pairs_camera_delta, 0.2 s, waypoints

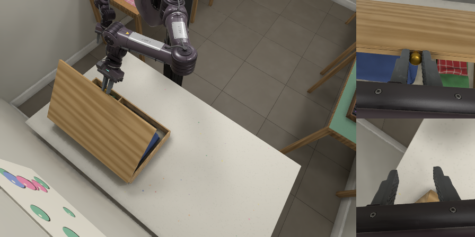R -505 -507 1329, -43 55 72, 90 22 38, 50. L -340 -137 939, -41 76 51, -81 -55 18, 17. Base. Camera 1208, 9 -42 -90

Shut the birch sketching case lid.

R: position x=+0 y=-1 z=+0 | L: position x=+2 y=-7 z=+9 rotation rx=+0.1 ry=-0.3 rz=+0.4 grip=-17 | base forward=+0 left=+0 turn_left=+0.0
